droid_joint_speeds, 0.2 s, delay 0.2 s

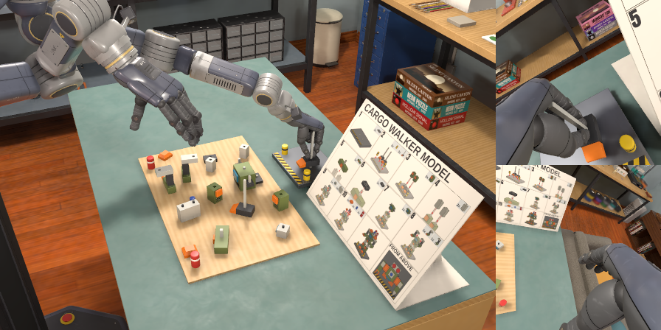R joints -66 83 51 102 -71 -97 -26, 483 -61 411, 0 0 -100, 100 0 0, 96, tips 15 -12 123, 21 106 124, 4 106 125, -13 107 122, -28 104 102. L joints 39 64 -82 34 46 -39 51, 689 430 62, 11 -13 -99, -78 -62 -1, 0, tips 15 -38 124, 17 -54 125, 6 -45 63, -10 -43 56, -22 -42 51. Torso joints 698. Base. Camera 828 -809 914, -20 78 -59, 97 25 -1

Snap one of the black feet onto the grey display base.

[0.00, 0.00, 0.00, 0.00, 0.00, 0.00, 0.01, 0.00, 0.000, 0.000, 0.000, 0.000, 0.000, 0.000, 0.000, 0.000, 0.000, 0.000, 0.000, 0.000, 0.000, 0.000, 0.000, -0.06, -0.01, -0.05, 0.00, -0.23, -0.08, 0.35, 1.00, 0.007, -0.001, 0.003, 0.000, 0.000, 0.000, 0.000, 0.000, 0.000, 0.000, 0.000, 0.000, 0.000, 0.000, 0.000, 0.000, 0.000, 0.000, 0.00]
